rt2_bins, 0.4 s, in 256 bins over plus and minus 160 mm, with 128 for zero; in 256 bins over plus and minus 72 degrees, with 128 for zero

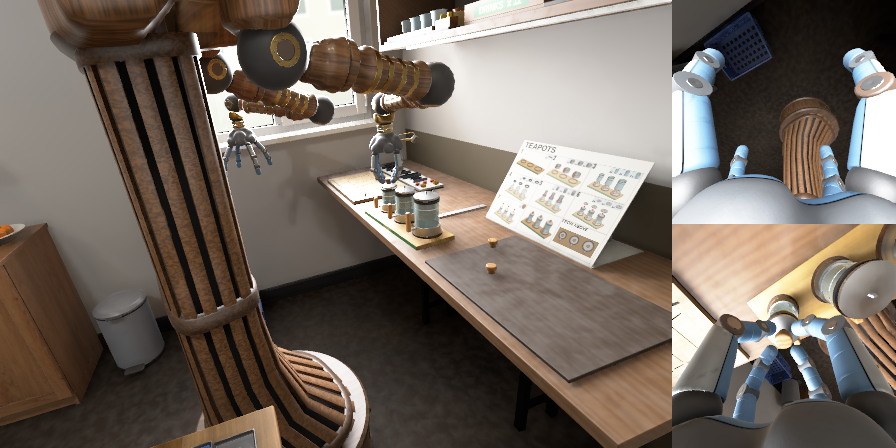R 664 179 154, 0 -1 -100, -100 -4 0, 37, tips 0 -29 179, 29 0 179, 0 28 178, -28 0 178. L 267 688 209, 0 0 -100, 100 7 0, 195, tips 0 110 179, 110 0 179, 0 -110 179, -110 0 179. Base. Camera -200 -908 570, 45 80 -39, 84 -52 -12

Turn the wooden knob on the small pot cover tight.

0 128 128 128 128 128 194 226 128 136 128 121 128 128 128 121 128 135 128 128 128 128 128 128 128 128 0 128 128 128 128 128 128 128 128 128 128 128 128 128 128 128
